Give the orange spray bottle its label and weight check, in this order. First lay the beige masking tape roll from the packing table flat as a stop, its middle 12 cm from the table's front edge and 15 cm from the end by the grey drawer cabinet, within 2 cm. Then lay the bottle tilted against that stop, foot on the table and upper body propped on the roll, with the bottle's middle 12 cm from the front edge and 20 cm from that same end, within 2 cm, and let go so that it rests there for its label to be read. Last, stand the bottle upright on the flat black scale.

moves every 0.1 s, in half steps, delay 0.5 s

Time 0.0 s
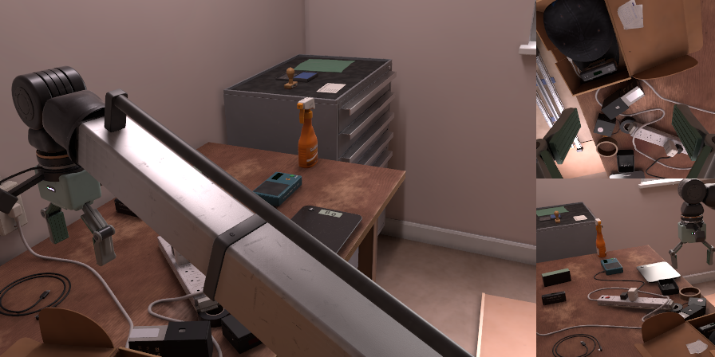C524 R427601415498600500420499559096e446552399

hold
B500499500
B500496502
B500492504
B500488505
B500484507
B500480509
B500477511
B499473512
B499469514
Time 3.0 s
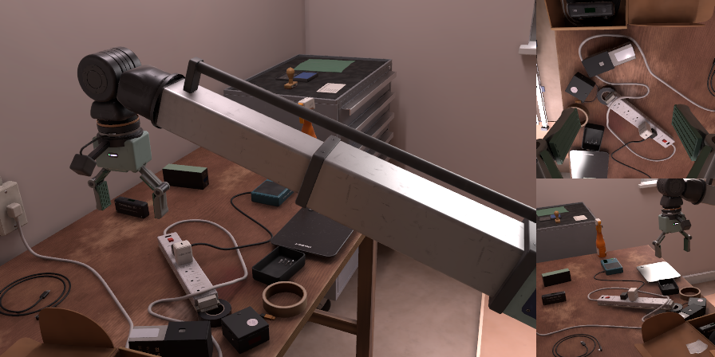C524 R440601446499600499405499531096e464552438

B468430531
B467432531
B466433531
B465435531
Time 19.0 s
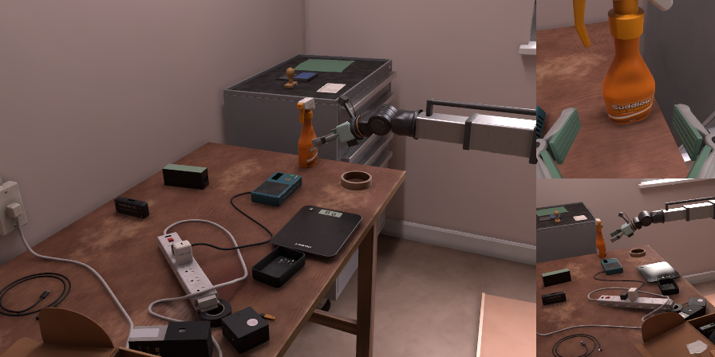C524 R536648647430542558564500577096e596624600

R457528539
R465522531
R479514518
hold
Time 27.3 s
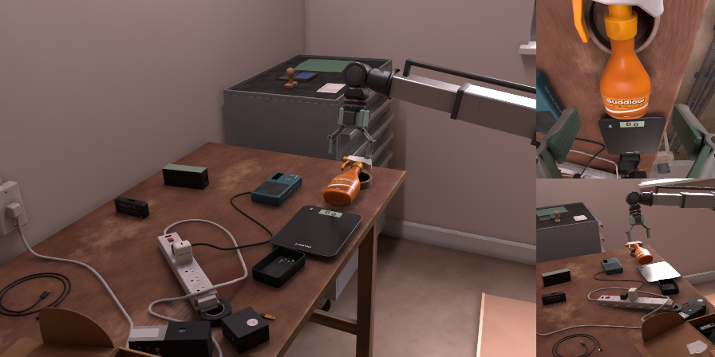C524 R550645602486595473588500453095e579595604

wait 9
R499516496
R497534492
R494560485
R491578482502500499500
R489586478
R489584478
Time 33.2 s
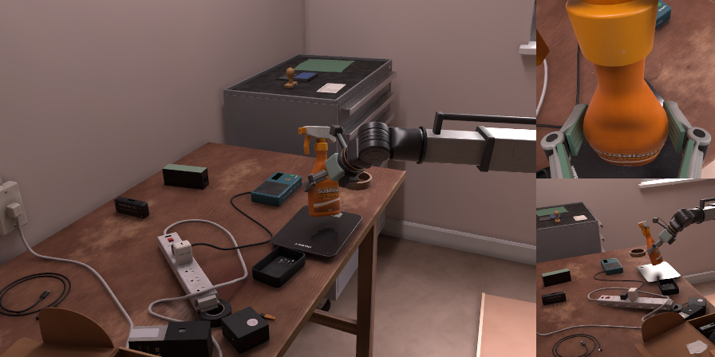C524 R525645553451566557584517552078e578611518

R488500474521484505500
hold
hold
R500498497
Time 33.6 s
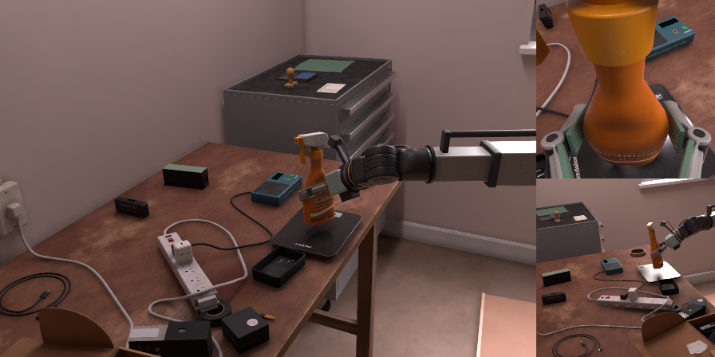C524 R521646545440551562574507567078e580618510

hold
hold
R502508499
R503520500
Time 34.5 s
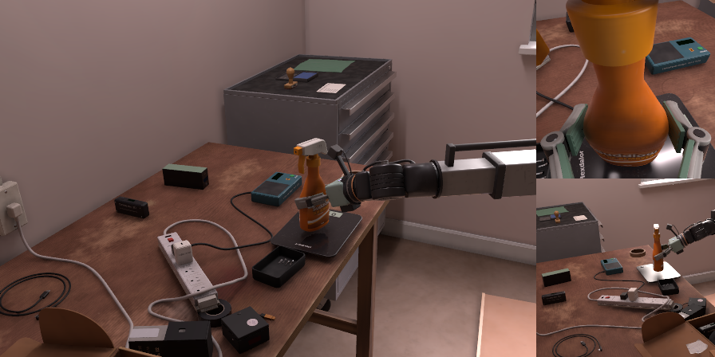C524 R518647541434542562568500573078e581623507

hold
R502502499500500500518
hold
hold
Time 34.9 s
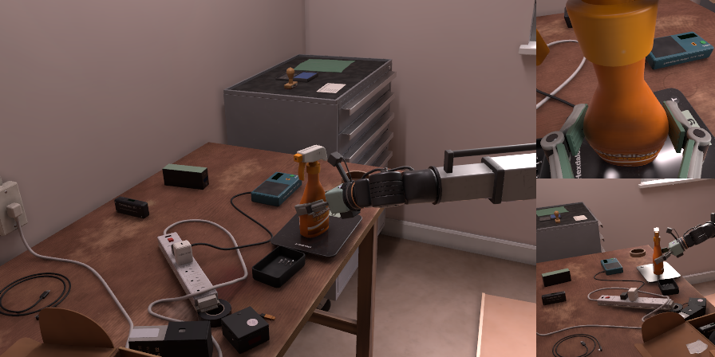C524 R518651541434542562568500573078e581626507

hold
R500500500
hold
hold
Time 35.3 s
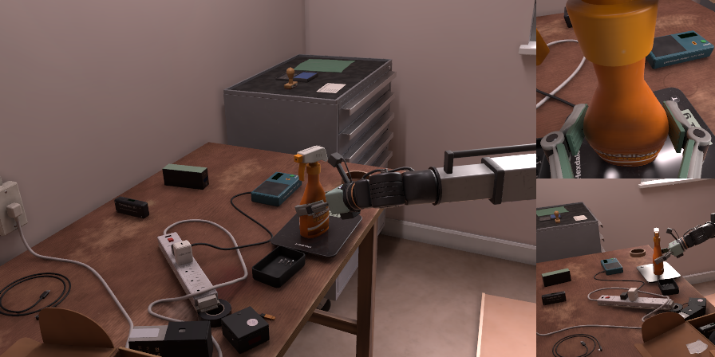C524 R518651541433542562568501573078e581626507

hold
hold
hold
R510494493
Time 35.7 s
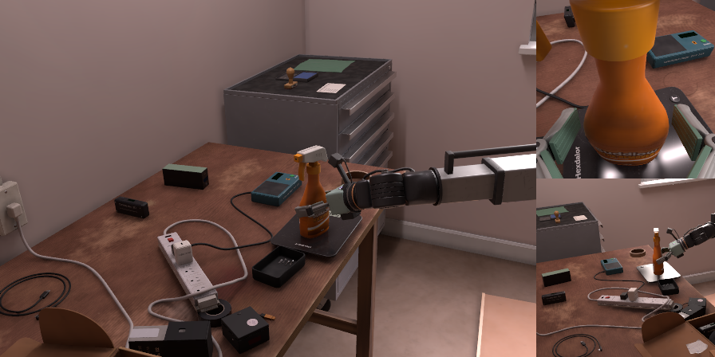C524 R519651541433542562568501573096e581626507

R520488483
R535476467
R550468453
R563458441
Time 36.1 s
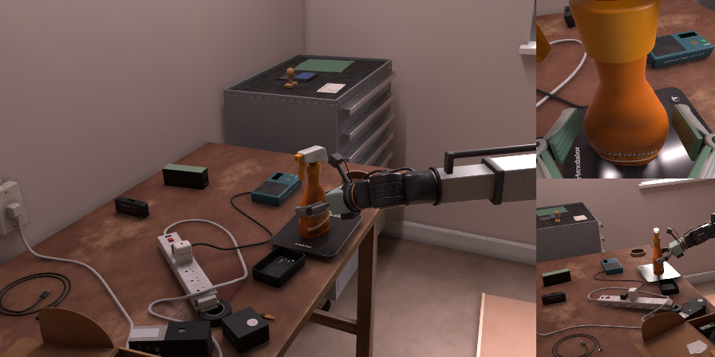C524 R519651541433542562568501573096e581626507

R575452433
R573454431
R568458437
R553466451
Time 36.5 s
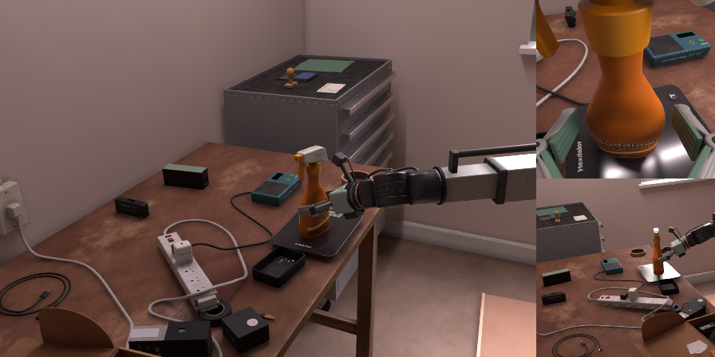C524 R522649538433542562568501573096e586624503

R538476464
R522484479
hold
hold
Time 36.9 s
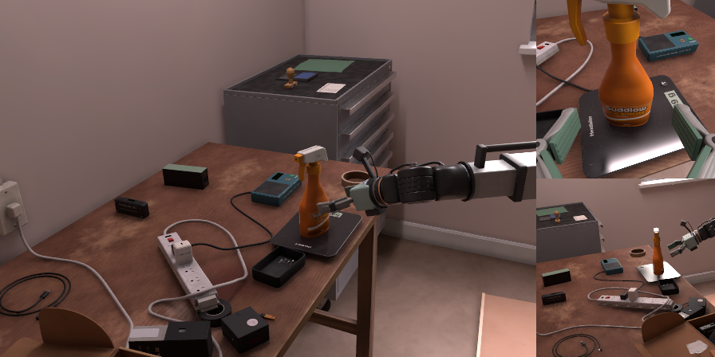C524 R534641527433542562568501573096e598618494

hold
hold
hold
hold
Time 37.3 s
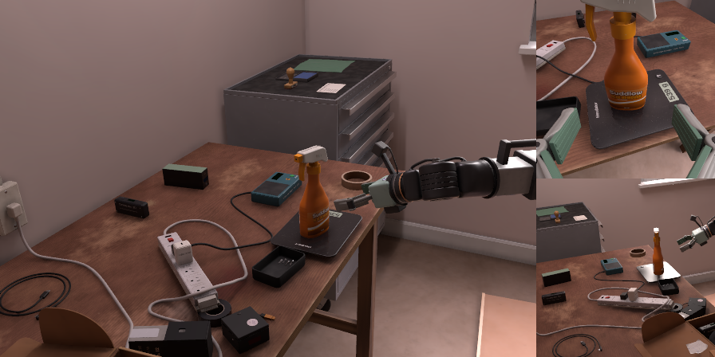C524 R540637521433542562568501573096e602615491

hold
hold
hold
hold
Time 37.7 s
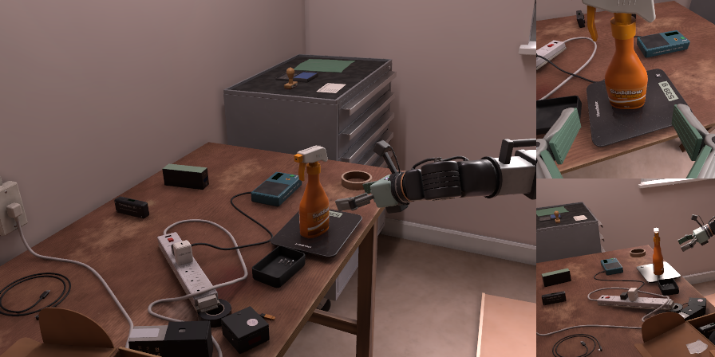C524 R540637521433542562568501573096e602615490

hold
hold
hold
hold
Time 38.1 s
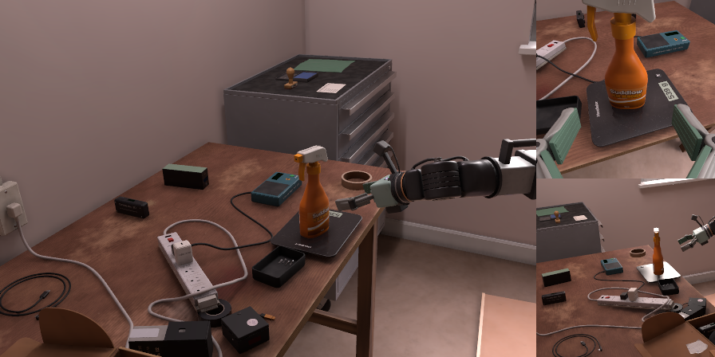C524 R540637521433542562568501573096e602615490

done
